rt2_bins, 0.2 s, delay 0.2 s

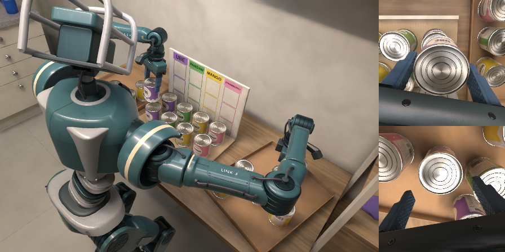R 472 -444 123, 0 0 -100, -97 -25 0, 87. L 390 158 218, -14 4 -99, 22 97 1, 73. Base. Camera -258 -561 914, 57 44 -70, 66 -75 7

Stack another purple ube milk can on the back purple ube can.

0 128 128 128 128 128 128 53 128 127 129 128 128 128 108 128 128 128
